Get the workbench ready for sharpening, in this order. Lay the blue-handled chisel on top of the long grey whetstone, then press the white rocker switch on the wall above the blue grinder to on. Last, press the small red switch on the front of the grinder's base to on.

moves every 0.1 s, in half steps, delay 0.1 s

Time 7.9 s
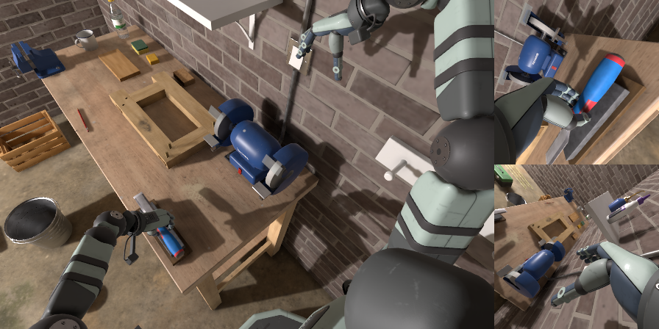C554 R540577368500600500436500577081t513490603i518589604m503590605r489590602e574560297 L442693326494600507419500442024t513481604i517444605m503445605r490446602e437611248

L501502498
L504506498498500499500
L504508498497500498500
L504510498497500498500
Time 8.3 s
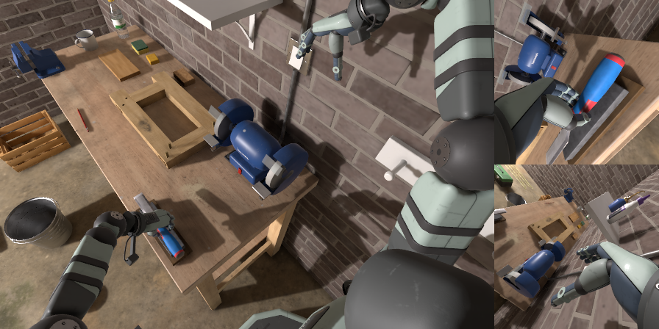C554 R540577368500600500436500577081t513490603i518589604m503590605r489590602e573560297 L442694325495600507419500442024t513481604i517444605m503445605r490446602e437612248

L504510498497500498500
L502508497
L501508498498498499500
L502508497
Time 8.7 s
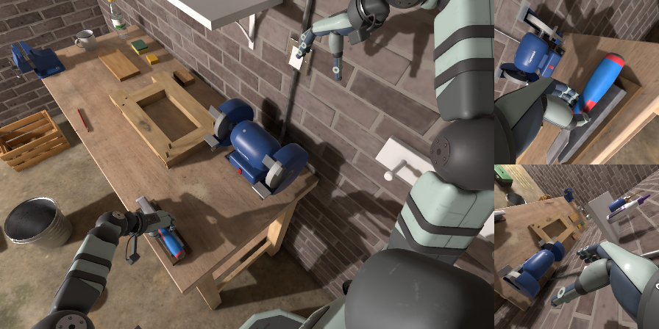C554 R540577368500600500436500577081t513490603i518589604m503590605r489590602e573560297 L442697325496600504419499442024t512481604i517444605m503445605r490446602e437614250

L502508497
L501508498
L501498498
hold
